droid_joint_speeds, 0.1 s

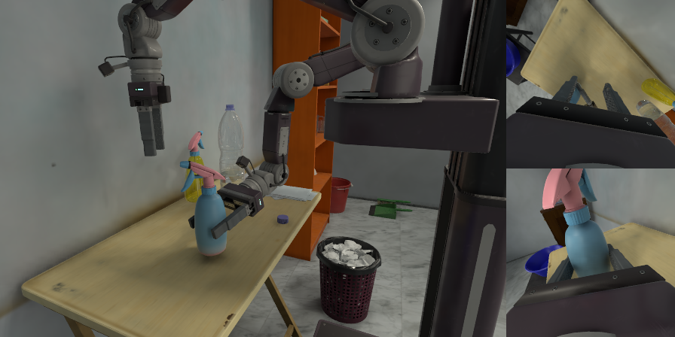R joints -38 97 79 143 72 2, 394 259 85, 27 93 -26, 96 -28 0, 68. L joints 8 50 73 0 57 -161, 524 253 256, -1 -1 -100, 46 -89 0, 60. Torso joints 718. Camera 32 766 388, 41 -87 -27, -91 -42 -1

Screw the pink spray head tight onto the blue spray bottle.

[-0.06, 0.03, 0.23, -0.16, 0.14, -0.22, 0.43, 0.00, 0.01, -0.01, 0.00, 0.00, 0.00, 0.45, 0.000]
